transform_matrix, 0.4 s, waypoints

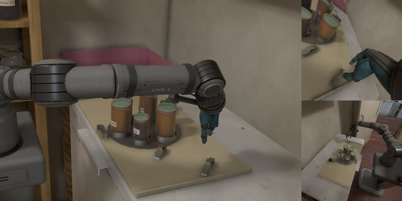R 569 -188 105, 0 0 -100, 76 65 0, 19, tips 13 17 105, 13 61 105, 5 36 62. Base. Camera 71 -927 562, 38 84 -39, 92 -39 5
matrix: -0.653 0.757 -0.004 0.569 0.757 0.653 0.003 -0.188 0.005 -0.001 -1.000 0.105; gripper: 0.019; thumb: 0.013 0.017 0.105; index: 0.013 0.061 0.105; middle: 0.005 0.036 0.062
base: 0.000 0.000 0.000

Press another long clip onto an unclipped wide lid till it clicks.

matrix: -0.654 0.756 -0.002 0.576 0.756 0.654 -0.003 -0.201 -0.001 -0.003 -1.000 0.072; gripper: 0.020; thumb: 0.013 0.016 0.105; index: 0.013 0.062 0.105; middle: 0.005 0.037 0.061
